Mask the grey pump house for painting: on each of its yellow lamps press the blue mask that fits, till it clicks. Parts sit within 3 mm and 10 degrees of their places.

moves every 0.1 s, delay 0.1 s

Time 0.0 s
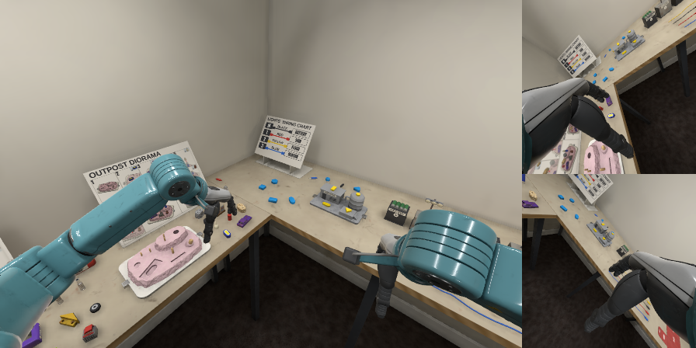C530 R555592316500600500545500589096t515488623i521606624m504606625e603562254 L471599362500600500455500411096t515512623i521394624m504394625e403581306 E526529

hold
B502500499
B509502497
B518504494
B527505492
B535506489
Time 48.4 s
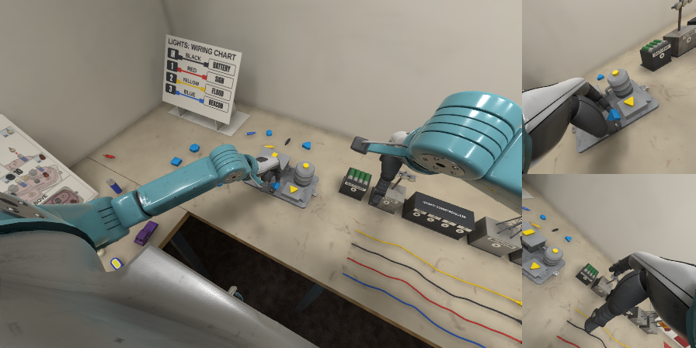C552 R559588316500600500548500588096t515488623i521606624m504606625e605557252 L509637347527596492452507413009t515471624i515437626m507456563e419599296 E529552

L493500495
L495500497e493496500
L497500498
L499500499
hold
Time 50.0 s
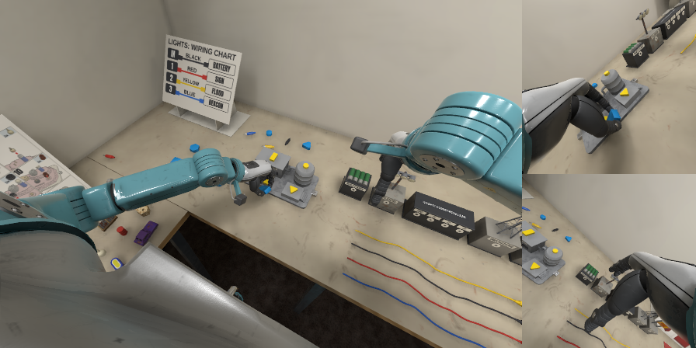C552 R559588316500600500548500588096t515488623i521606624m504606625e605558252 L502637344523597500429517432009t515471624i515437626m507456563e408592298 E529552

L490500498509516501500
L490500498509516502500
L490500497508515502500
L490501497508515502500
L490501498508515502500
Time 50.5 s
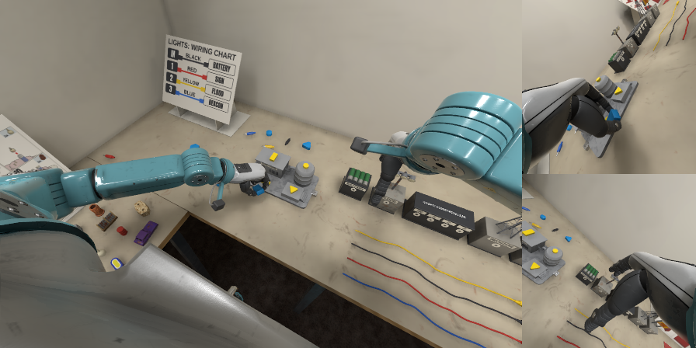C552 R559588316500600500548500588096t515488623i521606624m504606625e605558252 L497637343521597510412523458009t515471624i515437626m507456563e400582302 E529552

L491501498508515502500
L491501498508516502500
L490501497508516501500
L489502498508515501500
L490503498508515502500
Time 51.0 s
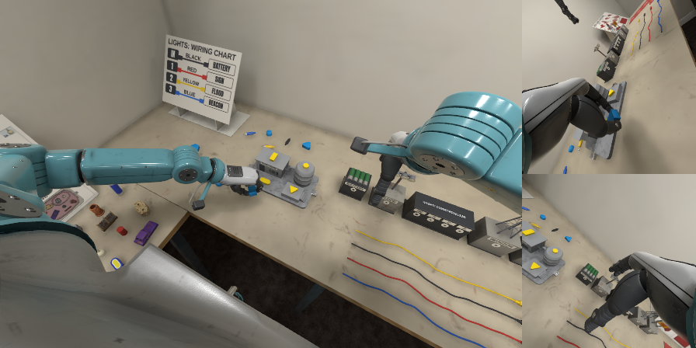C552 R559588316500600500548500588096t515488623i521606624m504606625e605558252 L492638342523596518404525488009t515471624i515437625m507456563e396571307 E529552

L491504498508515502500
L491505498509515502500
L491507498509516502500
L492507499508516502500
L493508499508516502500
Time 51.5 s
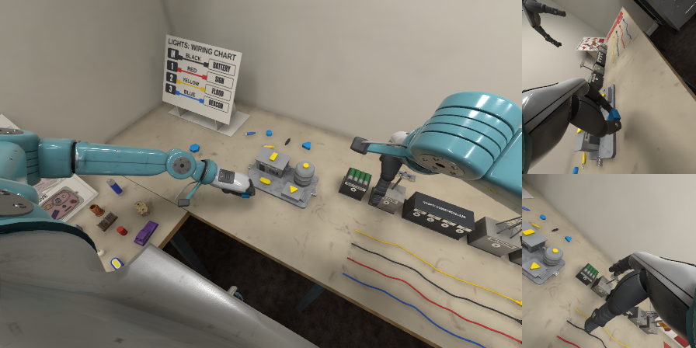C552 R559588316500600500548500588096t515488623i521606624m504606625e605558252 L487640341525593527404521518009t515471624i515437625m507456563e395566309 E529552

L495508498509516502500
L495509498509515501500
L496509499508515501500
L497509500508514502500
L498508500507511502500
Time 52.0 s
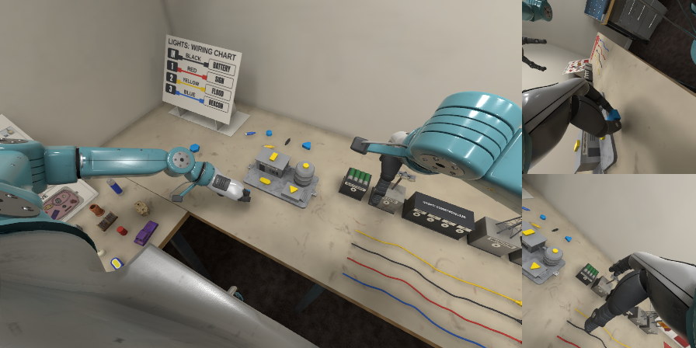C552 R559588316500600500548500588096t515488623i521606624m504606625e605558252 L485645341531589533412514546009t515471624i515437625m507456563e396569307 E529552

L499507499505508501500
L499505499502504501500
L500504500
hold
L501502500
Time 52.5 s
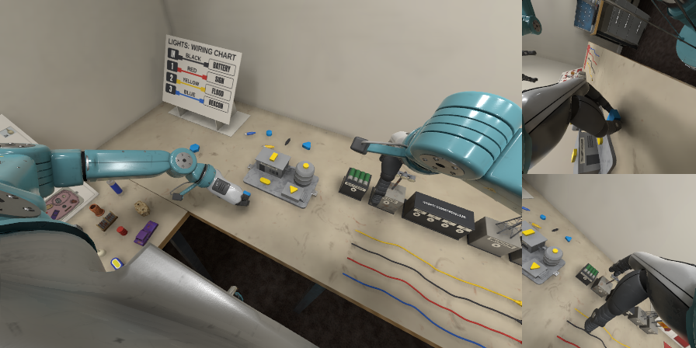C552 R559588316500600500548500588096t515488623i521606624m504606625e605558252 L485648341533588535417509555009t515471624i515437625m507456563e397572307 E529552

hold
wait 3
L500501500
L500502500
hold
L500501500
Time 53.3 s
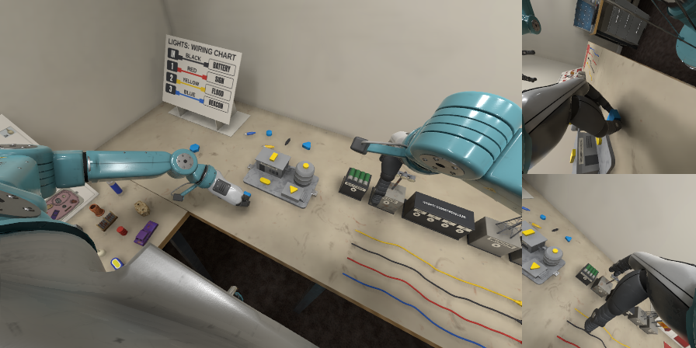C552 R559588316500600500548500588096t515488623i521606624m504606625e605558252 L485648341533588535417509555009t515471624i515437625m507456563e397572307 E529552

L500502500
hold
L500502500
hold
L500502500
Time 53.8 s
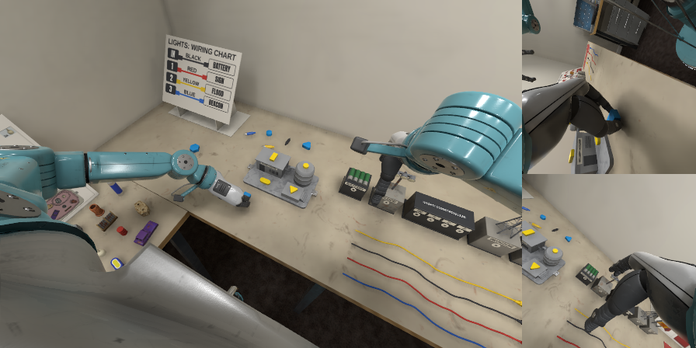C552 R559588316500600500548500588096t515488623i521606624m504606625e605558252 L485649341533588535417509555009t515471624i515437625m507456563e398573307 E529552

L500502500
L500500500
hold
hold
hold
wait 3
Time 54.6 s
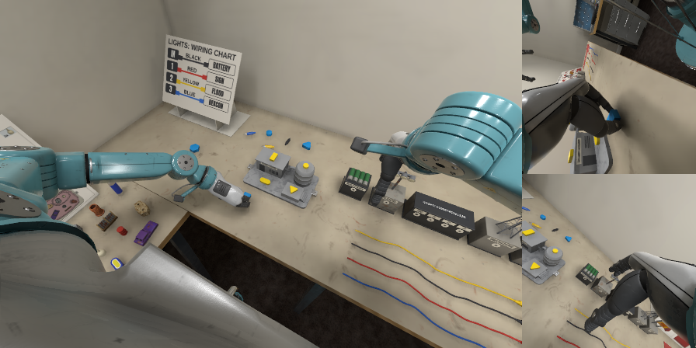C552 R559588316500600500548500588096t515488623i521606624m504606625e605558252 L485649341533588535417509555009t515471624i515437626m507456563e398573307 E529552

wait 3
L499501500
hold
L500502500500501500500
L500502500t500493498m500499500
L500500500500500500500
hold
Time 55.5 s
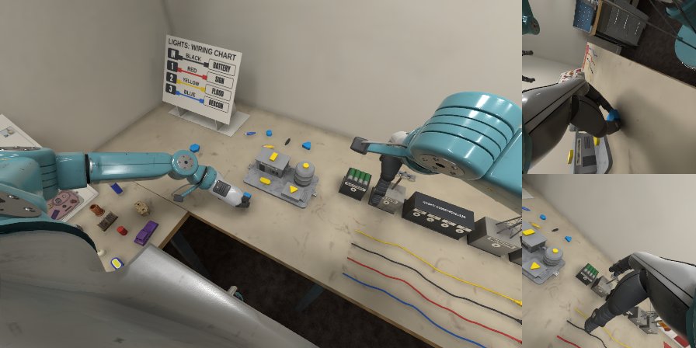C552 R559588316500600500548500588096t515488623i521606624m504606625e605558252 L485650341533588534417509556009t514471624i515437626m507456563e398573307 E529552

Lt501493499
hold
hold
hold
Lt501494498i501506498
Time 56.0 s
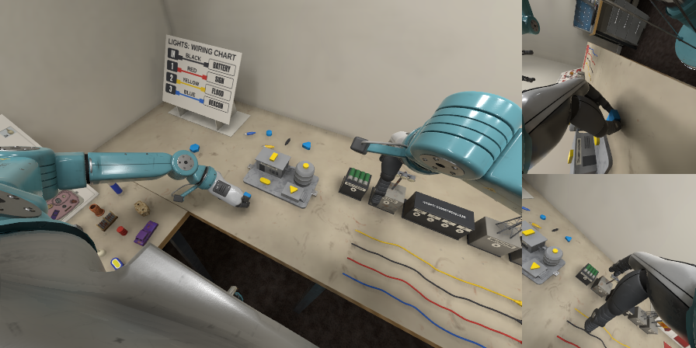C552 R559588316500600500548500588096t515488623i521606624m504606625e605558252 L485650341533588534417509555010t514471625i515437626m507455563e398573307 E529552

Lt500498500i500502500
Lt500501500i500499500
Lt500501500i500499500
Lt500502500i500498500
Lt500503500i500498500
Lt501506500i500494500m500500502
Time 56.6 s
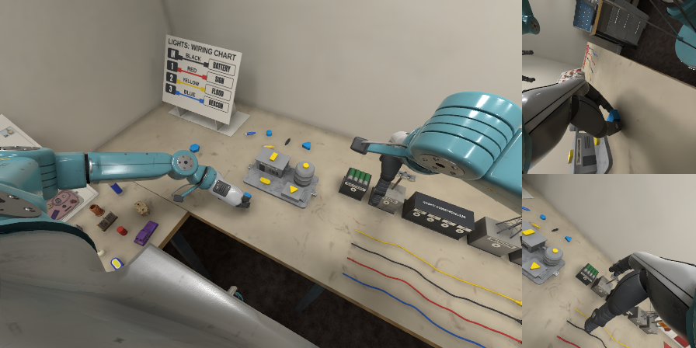C552 R559588316500600500548500588096t515488623i521606624m504606625e605558252 L485650341533588534417509555012t514473625i515435626m507455563e398573307 E529552

Lt501510500i500492500m500499504
Lt502509500m500500506
Lt502508500m500500506
Lm500501505
Lt502504500m500501505
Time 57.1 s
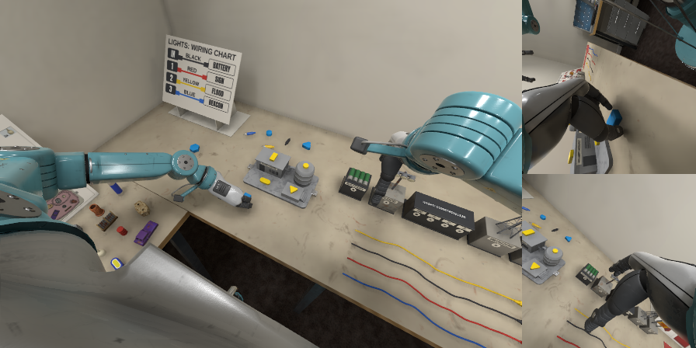C552 R559588316500600500548500588096t515488623i521606624m504606625e605558252 L485649341533588535417509555025t514481624i515427626m507455569e398573307 E529552

Lt503503500
Lt503502500
Lt503501500
Lt503500500
hold
Lt503499501
hold
Lt503499501
Lt503499500
L500500499t503498500
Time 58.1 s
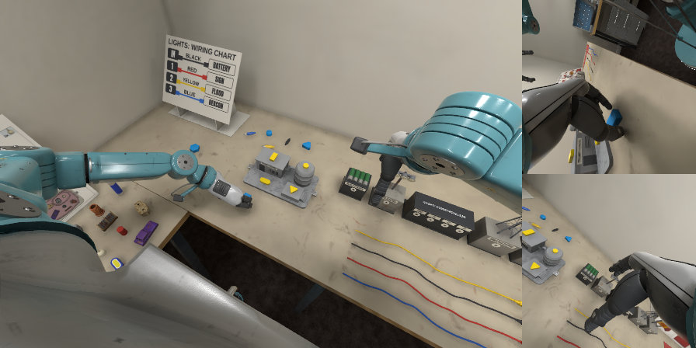C552 R559588316500600500548500588096t515488623i521606624m504606625e605558252 L485649341533588535417509555025t515482625i515426626m507456574e398573307 E529552

L501497499498500501500
L501494500496499503500
L501491502493499505500t500499500
L502491502490499508500t498499500
L503491504488498511500
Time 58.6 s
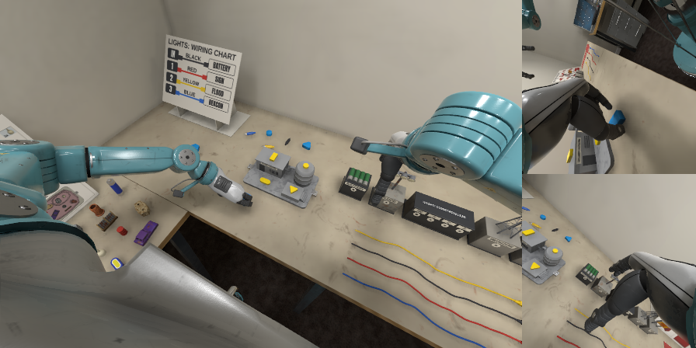C552 R559588316500600500548500588096t515488623i521606624m504606625e605558252 L485647341528592528416508554024t517480625i515426626m507456574e398572309 E529552

L503492505488498512500
L504493506488498511500
L504494507488498511500
L504494507488498510500
L503496505490498509500
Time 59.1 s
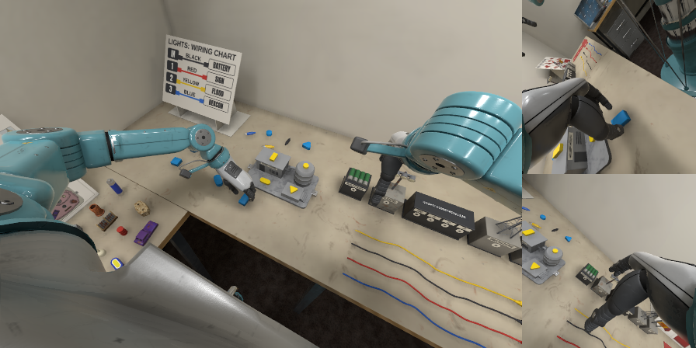C552 R559588316500600500548500588096t515488623i521606624m504606625e605558252 L486643343507599508413502550023t515480625i515426626m507456574e407571316 E529552

L502498503493498507500
hold
hold
hold
L500500500t500501500i500499500m500500501
Lt500508501i501491501m499499512
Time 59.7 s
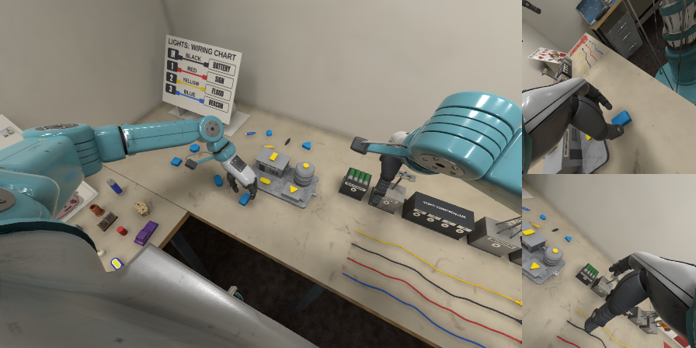C552 R559588316500600500548500588096t515488623i521606624m504606625e605558252 L486643344499600500412500548023t515480625i515426626m507456574e412572319 E529552

Lt500519501i501481501m498491532
Lt500526500i502474499m497463547
Lt500523498i505478497m497441537
Lt500515497i505487497m500447518
Lm501470503
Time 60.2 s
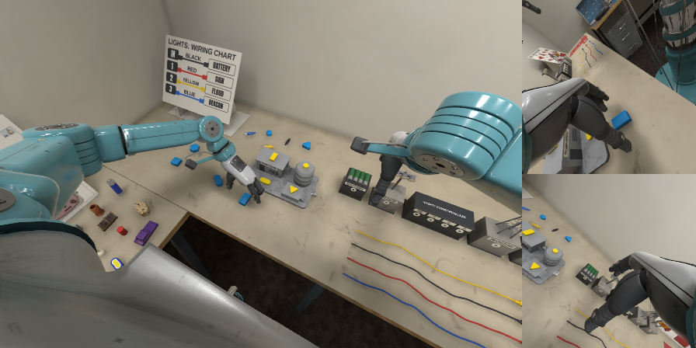C552 R559588316500600500548500588096t515488623i521606624m504606625e605558252 L486643344499600500412500548087t515507625i519398625m503412625e412572319 E529552

hold
Lm500497500
Lt500501500
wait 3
L500501500500501500500t500495502i500506502m500505500
L500502499t500492502i500509502m500508500
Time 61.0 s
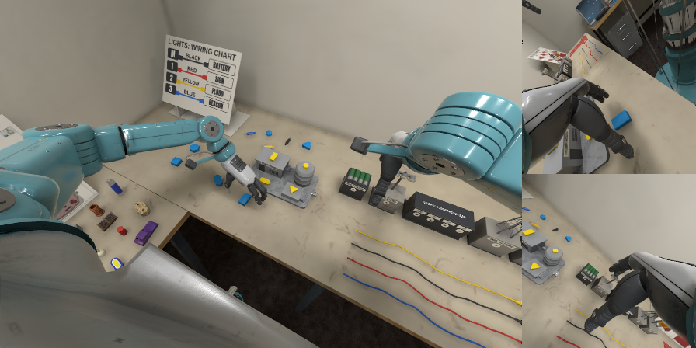C552 R559588316500600500548500588096t515488623i521606624m504606625e605558252 L486643344499600500412500548096t515512623i521395624m504394626e412572319 E529552

L501503499500501500500t500488501m500511500
L501504499500501500500t500488501i500507500m500511500
L501506499500501500500t500491500i500510500m500511500
L501506499500501500500i500510500m500512500
L501506499500502500500t500497498i500510500m500512500
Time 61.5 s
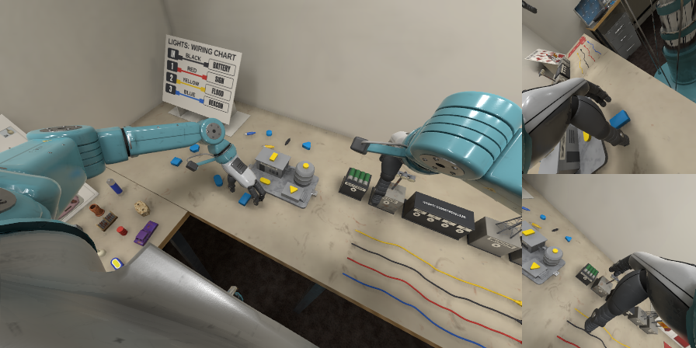C552 R559588316500600500548500588096t515488623i521606624m504606625e605558252 L486645343500600500413500550071t515496626i521410626m504410626e413573319 E529552

L501506499t500493499i500509499m500512499
L501507499500501500500t500490500i500510500m500512500
L500506500500501500500t500489500i500511500m500505500
L500505501t500489500i500505500m500504500
L500503501500501500500t500501500
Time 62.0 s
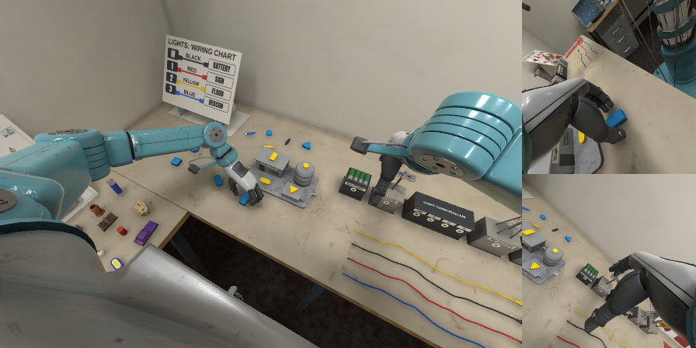C552 R559588316500600500548500588096t515488623i521606624m504606625e605558252 L487648343500600500414500552044t515485625i521425626m504426625e415575319 E529552

Lt500497499i500504499m500503499
Lt500499500i500502500m500501500
Lt500495500
Lt500498500i500501500
Lt500494499i500504499m500502499
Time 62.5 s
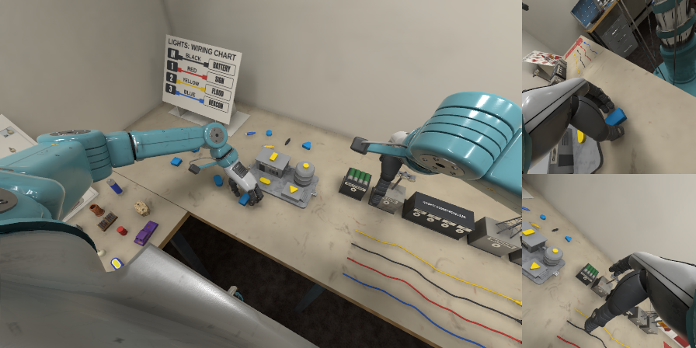C552 R559588316500600500548500588096t515488623i521606624m504606625e605558252 L487649343500600500415500552038t515481624i521428625m504428625e415575319 E529552

Lt500498500i500499500m499500500
Li500498500m500499500
L500501500
hold
hold
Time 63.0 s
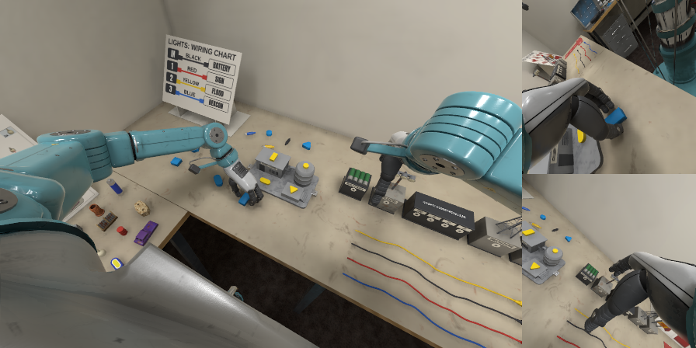C552 R559588316500600500548500588096t515488623i521606624m504606625e605558252 L487649343500600500415500552036t515478624i521428625m504427625e415575319 E529552

L500501499
L500502499
L500502500
hold
L500501500
L500501500
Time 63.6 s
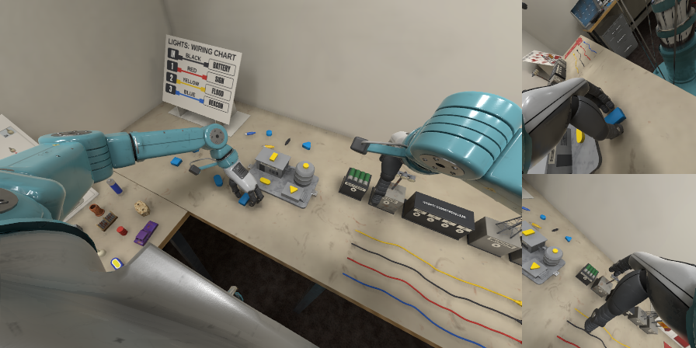C552 R559588316500600500548500588096t515488623i521606624m504606625e605558252 L487649343500600500415500552036t515478624i521427625m504427625e416575319 E529552

L500502500
hold
L500501500
L500501500
L500502500
hold
L500500500
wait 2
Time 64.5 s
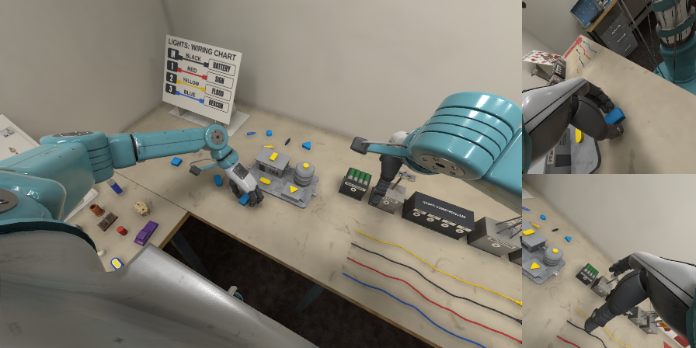C552 R559588316500600500548500588096t515488623i521606624m504606625e605558252 L487650343499600500415500552036t515479624i521427625m504427625e416576319 E529552

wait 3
Lt500496500i500503500m500503500
Lt500491500i500508500m500509500
Lt500488500i500511500m500511500
Lt500492500m500507500
Lt500496499i500502500m500501500
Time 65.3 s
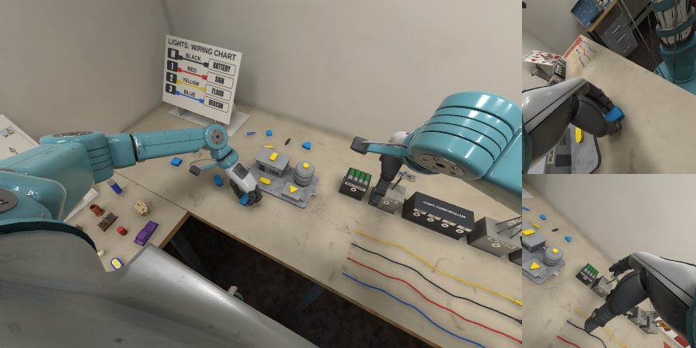C552 R559588316500600500548500588096t515488623i521606624m504606625e605558252 L487650343499600500415500552020t515471625i521435625m504436625e416576319 E529552

Lt501491497i500503499m500501499
Lt501487495i500506497m500502498
Lt501488496
Lt501488497i500509498m500505499
hold
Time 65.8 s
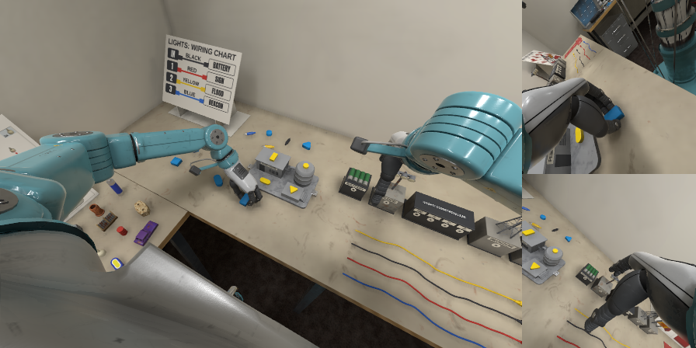C552 R559588316500600500548500588096t515488623i521606624m504606625e605558252 L487650343500600500415500552019t516469624i521435625m504435625e416576319 E529552

hold
Lm500505498
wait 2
L499498501
L499496501
L500493500
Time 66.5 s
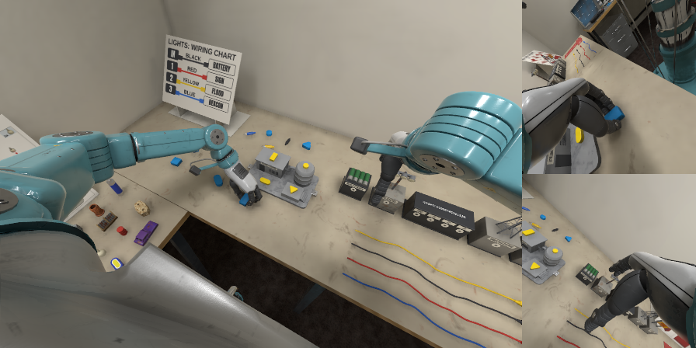C552 R559588316500600500548500588096t515488623i521606624m504606625e605558252 L487650343499600500415500552018t515470624i522436625m504436625e416576319 E529552

L501491500
L501492501
L500493501
hold
L500498500
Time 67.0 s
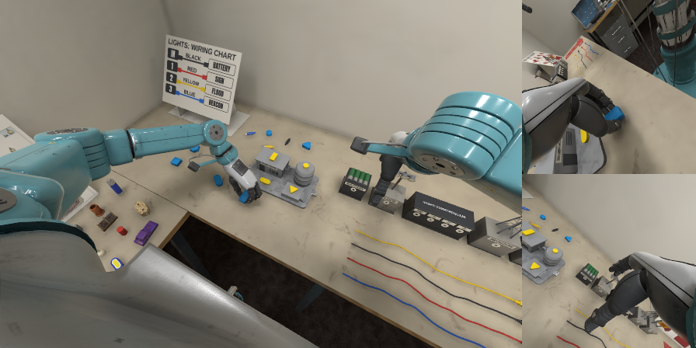C552 R559588316500600500548500588096t515488623i521606624m504606625e605558252 L487646343499600500415500552018t515470624i522436625m504436625e415574319 E529552

hold
hold
L500498500
L500495501
L501490502
L502485503
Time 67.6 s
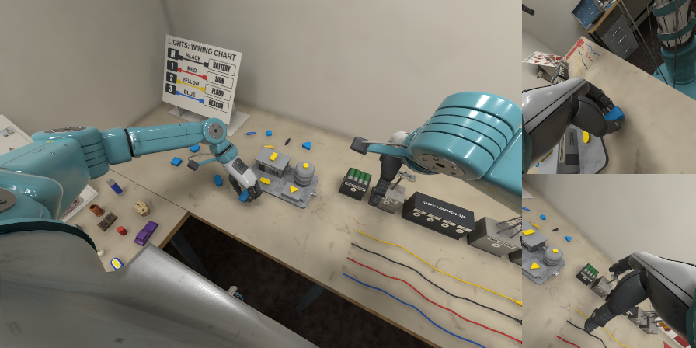C552 R559588316500600500548500588096t515488623i521606624m504606625e605558252 L487645343500600500415500552018t515470624i522436625m504436625e414574319 E529552

L503479505
L505475507
L508475511500499500500
L511476514
L514478517
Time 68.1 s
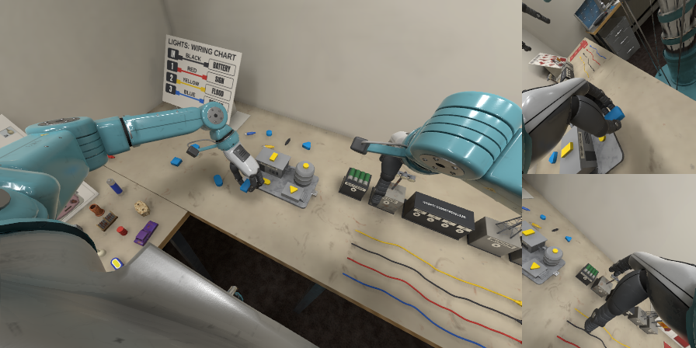C552 R559588316500600500548500588096t515488623i521606624m504606625e605558252 L489634347500600500415500552018t515470624i522436625m504436625e415570321 E529552

L515481519
L516484521
L517487522
L518490524500499500500
L519494525
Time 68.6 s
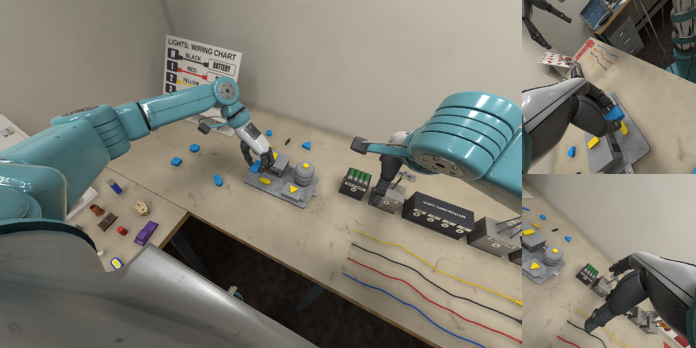C552 R559588316500600500548500588096t515488623i521606624m504606625e605558252 L497624357500600500414500552018t515470624i522436625m504436625e425568327 E529552

L519498526
L519501526
L518504525
L516505522
L511508516
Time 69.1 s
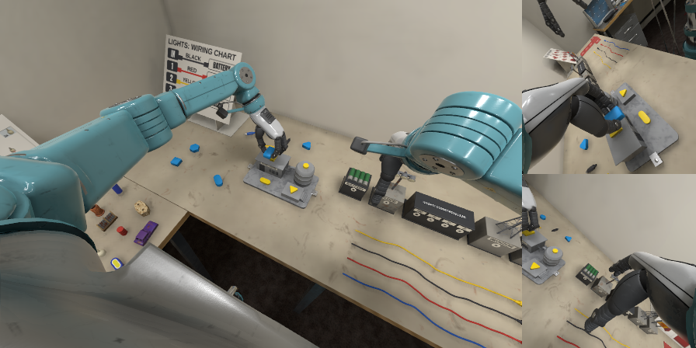C552 R559588316500600500548500587096t515488623i521606624m504606625e605558252 L507624370500600499414500551018t515470624i522436625m504436625e445566331 E529552

L507511511501499500500
L503510505
L500508502
hold
hold
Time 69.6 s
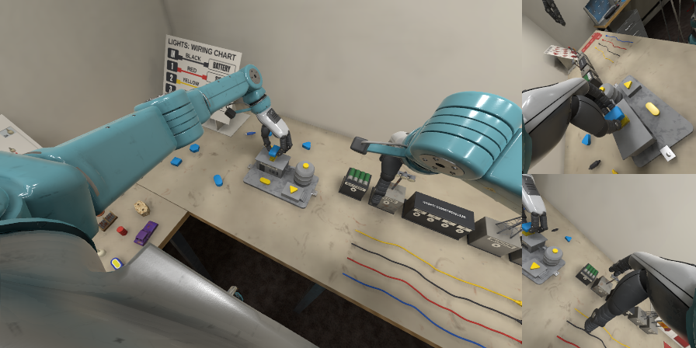C552 R559588316500600500548500588096t515488623i521606624m504606625e605558252 L510628375500600500414500551018t515470624i522436625m504436625e459564330 E529552

hold
L500502500
L500503500
L500504500
L500505500
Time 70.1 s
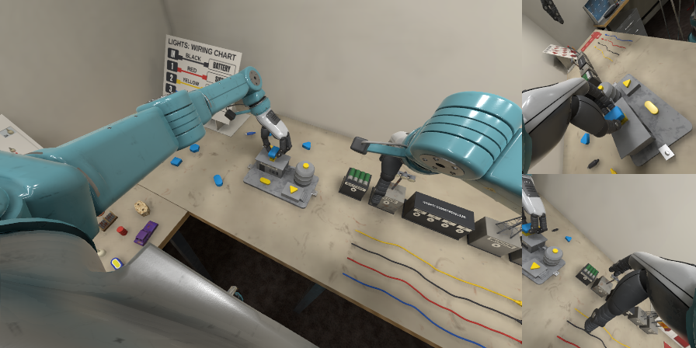C552 R559588316500600500548500588096t515488623i521606624m504606625e605558252 L510629375500600500414500550018t515470624i522436625m504436625e459564330 E529552

L500507500
L500506500
L500504501
L500503501
hold
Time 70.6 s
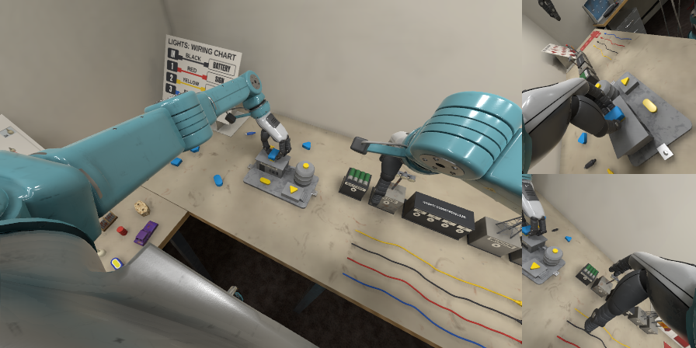C552 R559588316500600500548500588096t515488623i521606624m504606625e605558252 L510632375500600500414500550018t515470624i522436625m504436625e463564329 E529552

hold
Li499509497
hold
hold
L500498500
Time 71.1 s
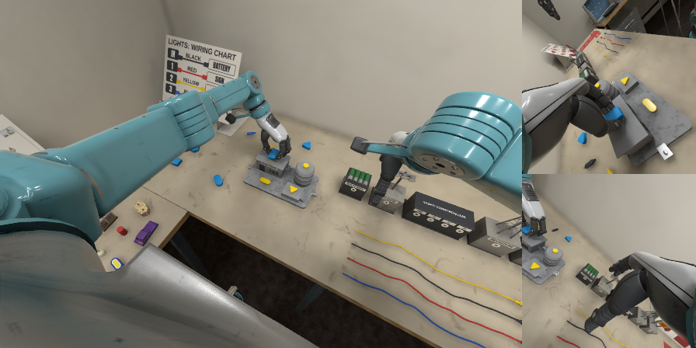C552 R559588316500600500548500588096t515488623i521606624m504606625e605558252 L510632375500600500414500550018t515470624i521437625m504436625e464564329 E529552

L500496500
L500495501
L500494501
L500493500
L499495499
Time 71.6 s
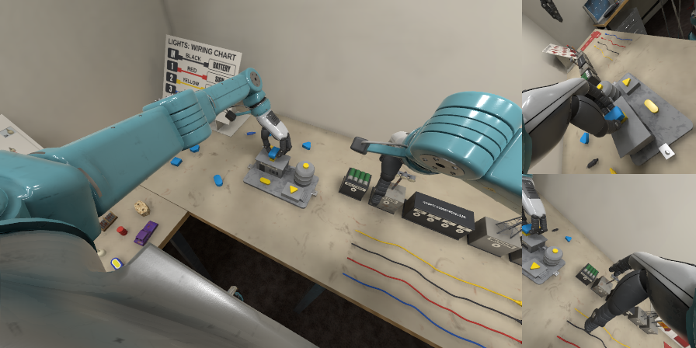C552 R559588316500600500548500588096t515488623i521606624m504606625e605558252 L510630375500600500414500550018t515470624i521437625m504436625e462564330 E529552

hold
L500499500
hold
hold
hold
hold
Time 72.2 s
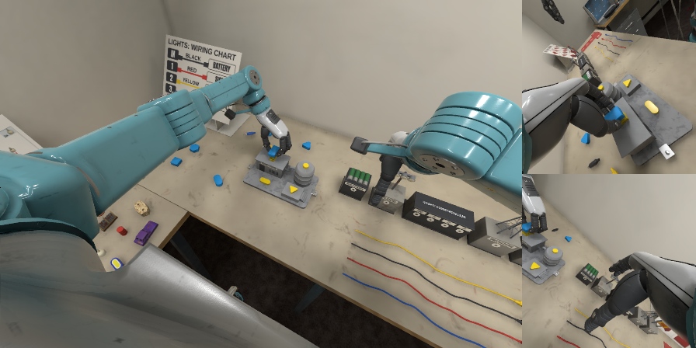C552 R559588316500600500548500588096t515488623i521606624m504606625e605558252 L510629375500600500414500550018t515470624i521437625m504436625e460564330 E529552

L498500499500499500500 B501501498
L496500497 B502502496
L493501496500499500500 B504503494
L492501495500498500500e477503501 B505504492
L491501493499498500500 B506505489
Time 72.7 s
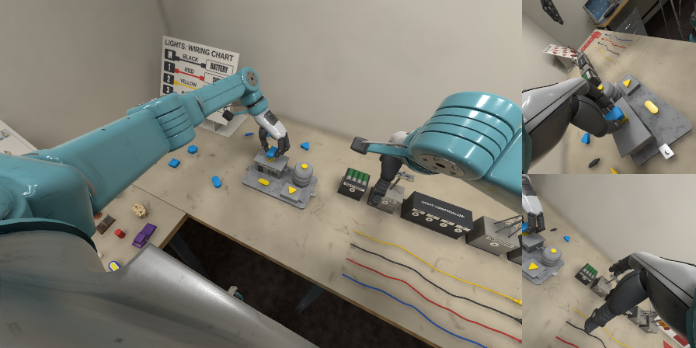C551 R560586318500600500548500587096t515488623i521606624m504606625e606555254 L509626376500600500413500549018t515470624i521437625m504436625e455564332 E529552

L489500491499497500500 B507506488
L487500490500497500500 B508507486
L485500490500497499500 B508508485
L484500489500497499500 B509509483
L484500487500496500500 B510509482
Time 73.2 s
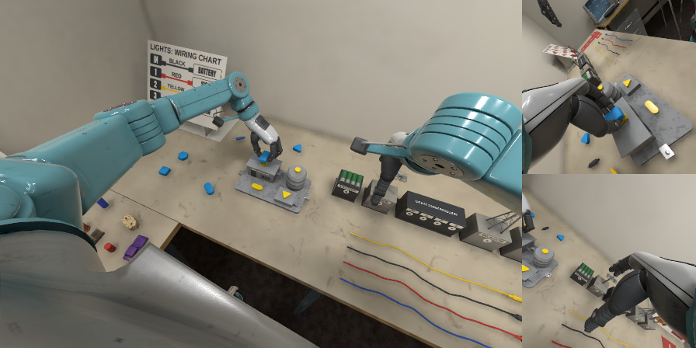C552 R564589317500600500548500587096t515488623i521606624m504606625e609558253 L506630370500600500410500545018t515470624i521437625m504436625e444569330 E529552

L483500486499496500500 B511509481
L483500485499496500500 B511510480
L482500484500496500500 B512510479
L481500483500495500500 B512511479
L482500483499495500500 B512511479
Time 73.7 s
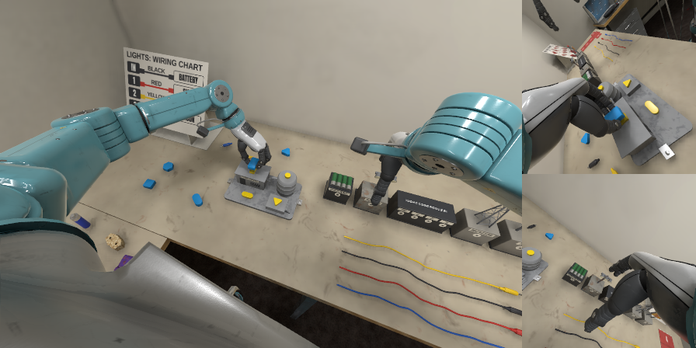C551 R557588320500600500548500588096t515488623i521606624m504606625e604557256 L490628364499600500407499537018t515470624i521437625m504436625e421569327 E529552

L482500483499496499500 B512511479
L483500483500496499500 B512510478
L484500482500496500500e474490490 B512510479
L484500482500496500500 B512510480
L484500483499496500500 B511510480
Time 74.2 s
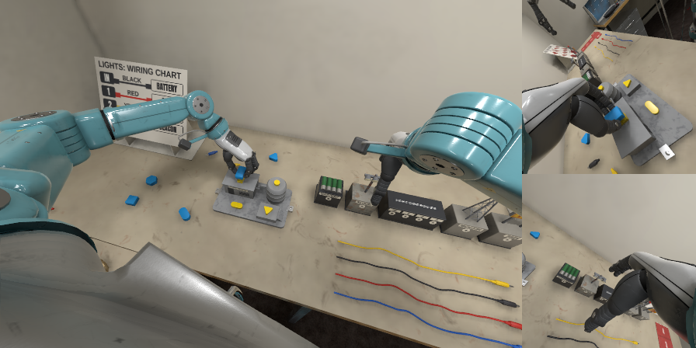C552 R559588317500600500549500587096t515488623i521606624m504606625e604557253 L483628353500600500405500530018t515470624i521437625m504436625e407566319 E529552

L486501484499496500500 B511509481
L487500484500496500500 B510509482
L489500486500496500500 B509508484
L489500487499497500500 B508508485
L490500488499498500500 B507507487
